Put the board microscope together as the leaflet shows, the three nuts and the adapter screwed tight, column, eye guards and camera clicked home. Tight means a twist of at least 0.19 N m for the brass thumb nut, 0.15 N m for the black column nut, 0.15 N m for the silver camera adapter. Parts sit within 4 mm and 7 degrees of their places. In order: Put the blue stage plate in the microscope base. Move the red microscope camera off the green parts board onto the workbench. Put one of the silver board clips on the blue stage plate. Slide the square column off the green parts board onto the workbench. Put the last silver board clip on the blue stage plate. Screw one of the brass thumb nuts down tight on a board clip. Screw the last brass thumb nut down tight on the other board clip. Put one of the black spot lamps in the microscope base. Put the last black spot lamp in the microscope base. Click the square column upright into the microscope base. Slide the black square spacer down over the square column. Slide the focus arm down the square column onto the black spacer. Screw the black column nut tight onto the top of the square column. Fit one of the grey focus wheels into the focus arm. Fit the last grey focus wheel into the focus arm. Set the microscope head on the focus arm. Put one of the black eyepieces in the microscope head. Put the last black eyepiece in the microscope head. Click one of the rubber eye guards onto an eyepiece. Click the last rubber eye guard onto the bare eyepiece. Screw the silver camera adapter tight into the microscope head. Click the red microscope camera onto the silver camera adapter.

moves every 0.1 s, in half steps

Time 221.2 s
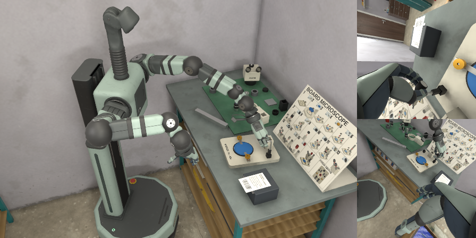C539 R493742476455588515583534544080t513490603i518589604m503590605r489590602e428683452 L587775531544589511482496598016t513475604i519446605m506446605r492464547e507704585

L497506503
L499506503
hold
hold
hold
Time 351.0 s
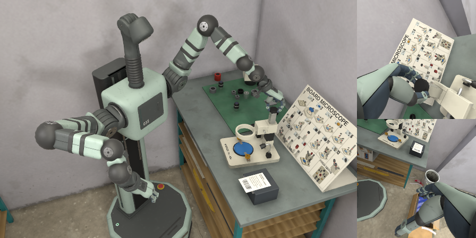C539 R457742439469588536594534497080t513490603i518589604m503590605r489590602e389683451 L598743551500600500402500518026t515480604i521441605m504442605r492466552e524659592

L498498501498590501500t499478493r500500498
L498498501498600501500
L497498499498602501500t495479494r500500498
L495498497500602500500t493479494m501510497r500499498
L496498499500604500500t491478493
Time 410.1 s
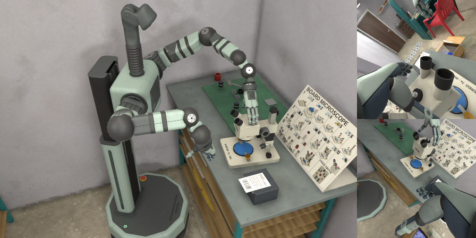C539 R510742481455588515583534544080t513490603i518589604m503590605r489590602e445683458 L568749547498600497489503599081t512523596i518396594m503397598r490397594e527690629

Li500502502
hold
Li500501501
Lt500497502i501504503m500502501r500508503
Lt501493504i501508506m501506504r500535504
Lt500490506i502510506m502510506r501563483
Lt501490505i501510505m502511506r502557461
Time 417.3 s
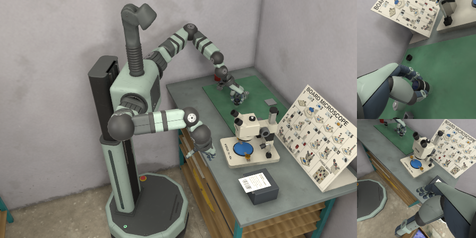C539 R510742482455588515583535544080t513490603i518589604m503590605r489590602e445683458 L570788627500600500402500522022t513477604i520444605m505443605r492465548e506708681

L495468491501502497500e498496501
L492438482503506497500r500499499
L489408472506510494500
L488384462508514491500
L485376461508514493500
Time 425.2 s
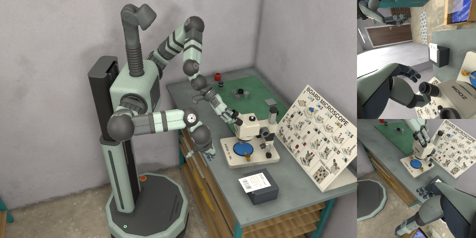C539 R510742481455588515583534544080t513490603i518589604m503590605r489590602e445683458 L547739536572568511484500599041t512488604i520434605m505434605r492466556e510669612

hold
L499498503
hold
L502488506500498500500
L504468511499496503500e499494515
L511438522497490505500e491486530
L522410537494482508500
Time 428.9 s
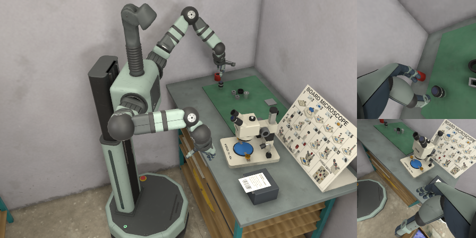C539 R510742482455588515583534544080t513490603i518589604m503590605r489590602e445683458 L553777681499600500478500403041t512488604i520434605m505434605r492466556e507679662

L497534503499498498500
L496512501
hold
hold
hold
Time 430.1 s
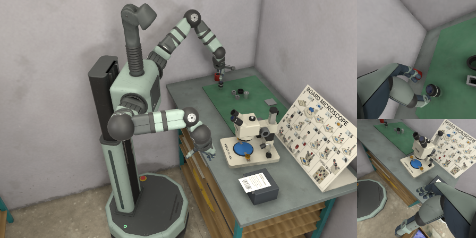C539 R510742482455588515583534544080t513490603i518589604m503590605r489590602e445683458 L553782681500600500479500402041t512488604i520434605m505434605r492466556e509682662

L497526499
L497538499499500498500
L497544499
L498538501
L498528501
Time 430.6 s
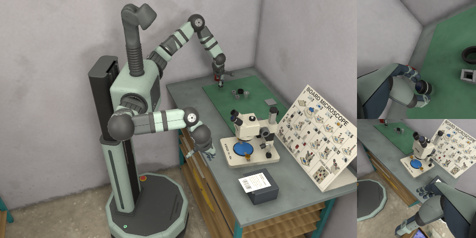C539 R510742482455588515583535544080t513490603i518589604m503590605r489590602e445683458 L553793681500600500479500402041t512488604i520434605m505434605r492466556e514688662

L496514501
hold
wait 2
Lt500498500i500502500m500502500
Lt500495500i500505500m500505500
Li500505500m500505500
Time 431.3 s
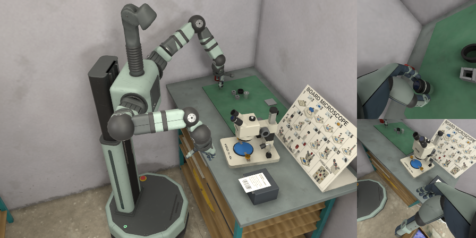C539 R510742482455588515583534544080t513490603i518589604m503590605r489590602e445683458 L553794681500600500479500402038t512486604i520436605m505436605r492466556e515689662

Lt500495500i500505500m500505500
Lt500496500i500505500m500505500
Lt500496500i500505500m500505500
Lt500496500i500506500m500505500
Lt500501500i500501500m500505500
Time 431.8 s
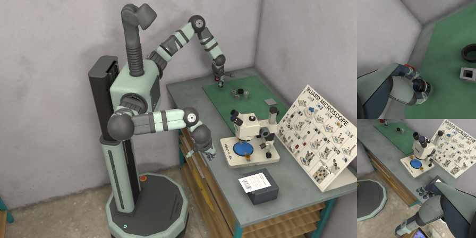C539 R510742482455588515583534544080t513490603i518589604m503590605r489590602e445683458 L553794681500600500479500402026t513481605i520443606m505443605r492466556e515689662

Lt501493499i500504499m500503499
Lt502480494i499509497m500507496r500500498
Lt503469488i498514495m499512494
Lt503468487i498515495m499513494r500500497
Li497517494m499515494
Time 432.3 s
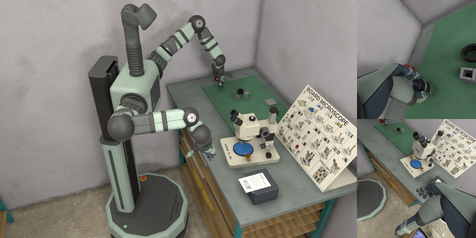C539 R510742482455588515583535544080t513490603i518589604m503590605r489590602e445683458 L553794681500600500479500402022t513478604i520444605m505444605r492466553e515689662

Lr500500498
L498496501r500500498
L500486500r500500498
L497474499
L497468499r500500498
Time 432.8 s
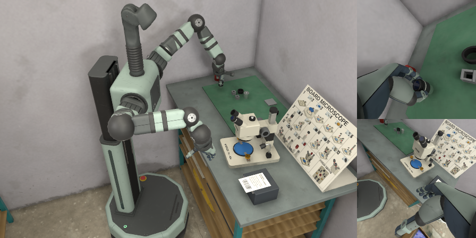C539 R510742482455588515583535544080t513490603i518589604m503590605r489590602e445683458 L553791681500600500479500402022t512478604i519443605m504444605r492466550e514687662

L498472501
L498484501
Lr500499498
L498498501
hold
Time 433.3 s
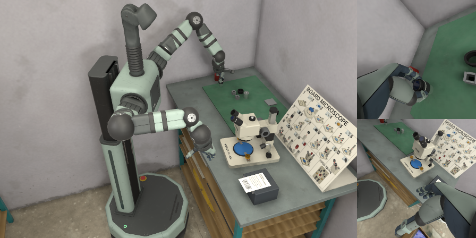C539 R510742482455588515583534544080t513490603i518589604m503590605r489590602e445683458 L553788681500600500479500402022t512478604i519443605m504444605r492465548e512685662

L499494498500502500500
L501478491498506501500r500499499
L502456480498512501500
L506426467499522503500
L506400454497530505500
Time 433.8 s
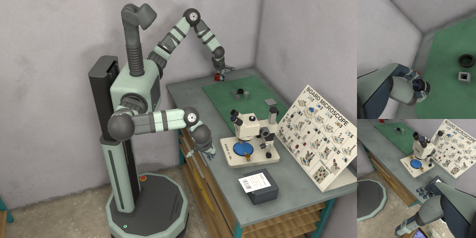C539 R510742482455588515583535544080t513490603i518589604m503590605r489590602e445683458 L554781678500600499472499404022t512478604i519443605m504444605r492464547e507678661

L508384445497534505500e438436489
L509378443497536505500
L511378442496538506500
L510382440496540508500
L510398434500544506500e456472487
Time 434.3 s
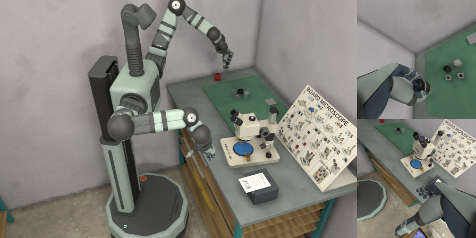C539 R510742482455588515583535544080t513490603i518589604m503590605r489590602e445683458 L557749662494600497442494419022t512478604i519443605m504444605r492464547e489662657

L508414428501546504500e481502519
L507432416504556505500e495512525
L504450396506572506500e504504505
L501470378511582507500e508494487
L496488371514586504500t502470488e523502486
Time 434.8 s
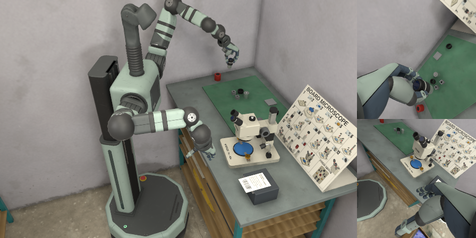C539 R510742482455588515583535544080t513490603i518589604m503590605r489590602e445683458 L559730635490599509405493470022t512478604i519443605m504444605r492464547e487662658

L492496370516588503500e537514492
L489500375517588501500e545518490
L484500379518586498500e536508476
L479502381522586495500e525494460
L473500383523586493500e516488453
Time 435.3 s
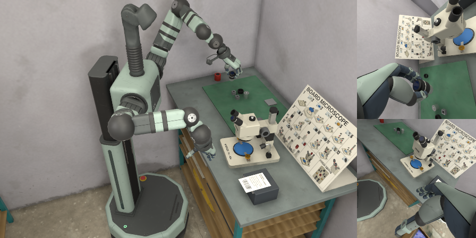C539 R510742482455588515583535544080t513490603i518589604m503590605r489590602e445683458 L556729601507595531413491548022t512478604i519444605m504444605r492464547e495663652

L472500385524584490500e514488451
L469504390524584488500
L468508395524582488500
L466512400525580486500
L461518403526578481500
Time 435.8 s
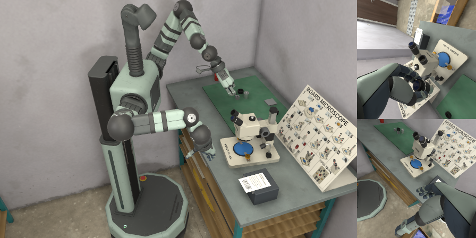C539 R510742481455588515583534544080t513490603i518589604m503590605r489590602e445683458 L550730573540585534463481591022t512478604i519444605m504444605r492464547e498660637

L459522410524574482500
L462522420522568483500
L474520439517554486500e516508459
L491520465510536493500
L501516485505518496500
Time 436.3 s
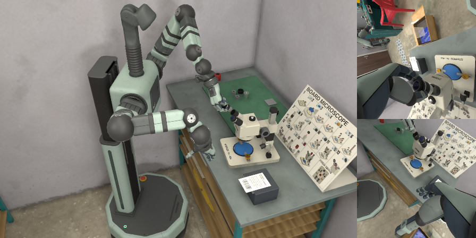C539 R509742481455588515583534544080t513490603i518589604m503590605r489590602e445683458 L543736550569571516518462591022t512478604i519444605m504444605r492464547e501660624

hold
L499500503
L497498503498500501500
hold
hold
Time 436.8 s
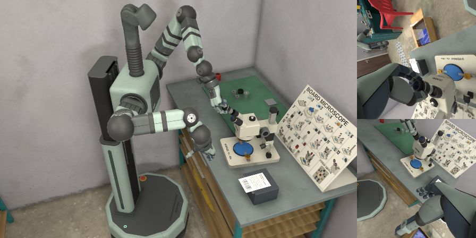C539 R509742481455588515583534544080t513490603i518589604m503590605r489590602e445683458 L543737549570570514520462590022t512478604i519444605m504444605r492464547e502661624

hold
hold
L499500504
hold
L497498505
hold
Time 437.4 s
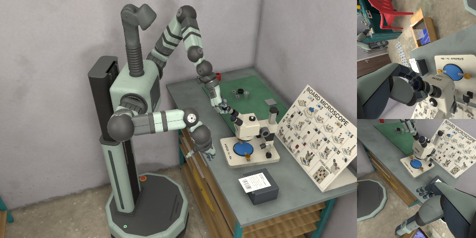C539 R510742481455588515583534544080t513490603i518589604m503590605r489590602e445683458 L543737550570570514520462590022t512478604i519444605m504444605r492464547e502661624

hold
L502502506499502498500
L504504507497504497500
L504506507
L506504504499500498500
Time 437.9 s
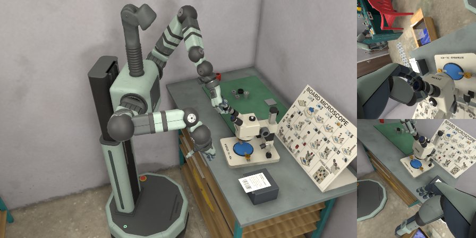C539 R510742481455588515583534544080t513490603i518589604m503590605r489590602e445683458 L545739551571570512521463590022t512478604i519444605m504444605r492464547e503662626

L505504503
L503504503
L503504503
L504504505
hold
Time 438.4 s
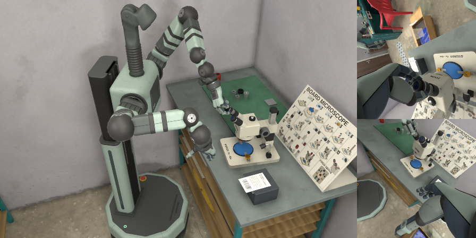C539 R510742481455588515583534544080t513490603i518589604m503590605r489590602e445683458 L546740551571569512521463590022t512478604i519444605m504444605r492464547e504662625

hold
L499500503
hold
L499500503
L505504503
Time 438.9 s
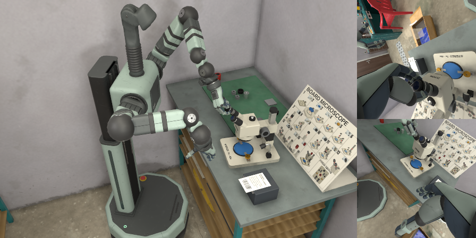C539 R510742481455588515583534544080t513490603i518589604m503590605r489590602e445683458 L546740551571569512521463590022t512478604i519444605m504444605r492464547e504662625

L510510505
L512512505
L509510503
L505506503
hold
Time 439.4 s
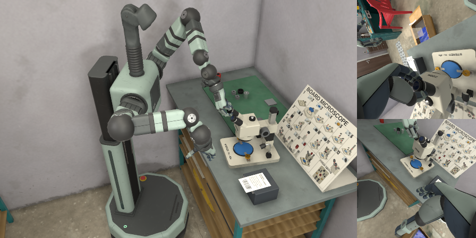C539 R510742481455588515583534544080t513490603i518589604m503590605r489590602e445683458 L549743551571569512521463590022t512478604i519444605m504444605r492464547e506664625

hold
Lt501484495i499509497m500508497
Lt501500500i500501500m500501500
Lt500501500i500499500m500499500
hold
Lt500499500i500499500m500499500
Lt500500499i500499500m500499500
Lt500504500i500495500m500495500
Lt500509500i500491500m500490500r500501504
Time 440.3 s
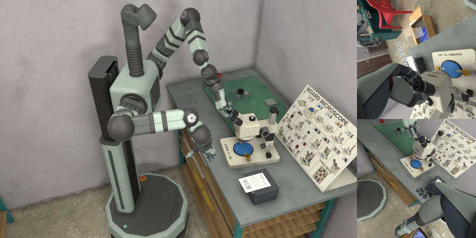C539 R510742481455588515583534544080t513490603i518589604m503590605r489590602e445683458 L549743551571569512521463590031t512483604i519439606m504439605r492464547e506664625

Lt501507500m501492500
Lt501504500i500497500m501496500r500501504
Lt501500500m501500500r500501505
hold
L492494502r500500504
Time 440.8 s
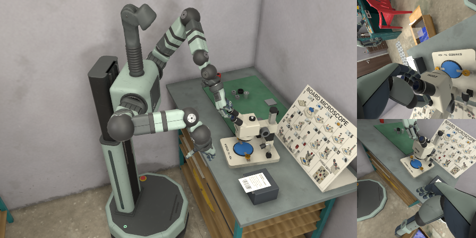C539 R510742481455588515583534544080t513490603i518589604m503590605r489590602e445683458 L549743551571569512521463590041t513488604i519434606m505434605r492466554e506664625

L484486501r500500502
L479480500
L479480498
L483484499
hold
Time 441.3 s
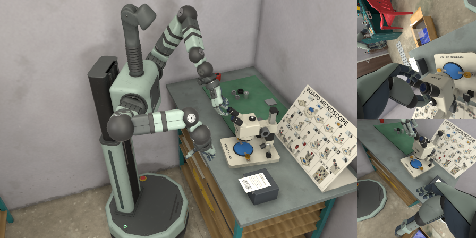C539 R509742481455588515583534544080t513490603i518589604m503590605r489590602e445683458 L545739551571569512521463590041t513488604i519434606m505434605r492466555e503662625

hold
hold
L502478506498498501500t500503500i501497500m500497500
L505452509495492504500
L514422517492484509500
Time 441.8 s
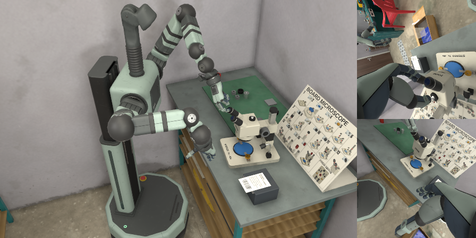C539 R510742481455588515583534544080t513490603i518589604m503590605r489590602e445683458 L546732552569571514518465592046t513490604i520432606m505431605r492466555e501660627

L528406529488472514500i500499500
L553424548480452523500e501504535
L576456566472434530500
L589482574469426533500
L593492580470426531500
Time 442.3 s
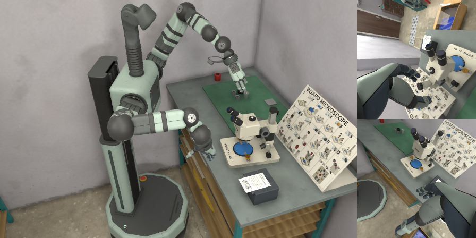C539 R510742481455588515583534544080t513490603i518589604m503590605r489590602e445683458 L561719565542588524478485596047t513490604i520431606m505431605r492466555e502662636

L595498585473426526500
L596498589475428521500
L596496591476430516500
L599498592478430516500
L601500592481432512500
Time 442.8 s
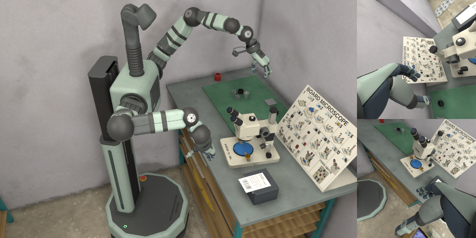C539 R509742481455588515583534544080t513490603i518589604m503590605r489590602e445683458 L589719591505599515419495559047t513490604i520431606m505431605r492466555e510669638

L602500589483434507500
L603500587486438502500
L602504583487440498500
L593522575490446495500
L579548563492456496500
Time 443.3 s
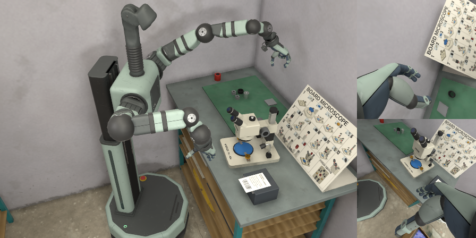C539 R510742481455588515583534544080t513490603i518589604m503590605r489590602e445683458 L614721611498600503401498512047t513490604i520431606m505431605r492466555e523683623

L548576539495472497500
L520598517499488496500
L505606509499494496500
L500606506
L499606504499498498500
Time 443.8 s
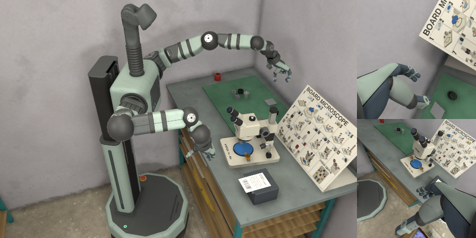C539 R509742482455588515583534544080t513490603i518589604m503590605r489590602e445683458 L622750617499600501400499498047t513490604i520431606m505431605r492466555e529695628

L501610504
L503610503499498498500
L503608503
L501602504499498498500
L499594504
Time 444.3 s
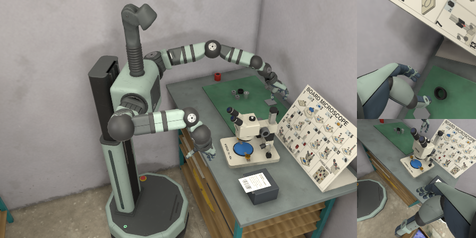C539 R510742481455588515583534544080t513490603i518589604m503590605r489590602e445683458 L624779617500600500400500496047t513490604i520431606m505431605r492466555e533709632

L499570503500498500500
L499544503
L498522501
hold
hold
hold
